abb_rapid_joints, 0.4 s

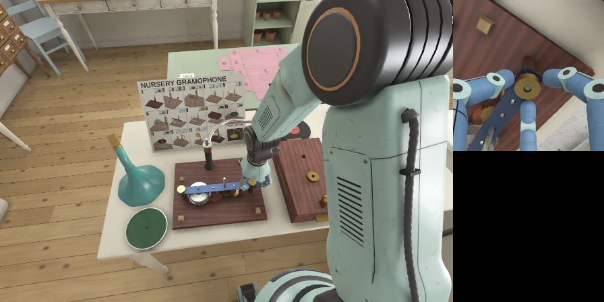R joints -9 28 126 -4 20 -168, 376 61 93, 1 -1 -100, -100 -1 -1, 36, tips 0 -26 147, 23 13 146, -23 13 147. Torso joints 304. Base. Head -8 54. Camera 43 200 759, 58 -8 -81, -14 -99 0
MoveAbsJ [-9.2,27.9,126.2,-4.3,19.8,-167.6], vmax, fine, tool0;
g_MoveTo 35.9;
Set_thumb [0.0,-25.7,146.6];
Set_index [22.6,12.7,146.2];
Set_middle [-22.9,12.8,146.9];
Set_torso [304.0];
Set_base [0.0,0.0,0.0];
Set_head [-8.1,54.0];

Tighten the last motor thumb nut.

MoveAbsJ [-9.1,27.9,126.2,-4.3,19.8,-166.5], vmax, fine, tool0;
g_MoveTo 26.3;
Set_thumb [0.0,-20.7,146.6];
Set_index [18.6,10.7,147.1];
Set_middle [-18.0,10.8,146.9];
Set_head [-8.3,54.0];
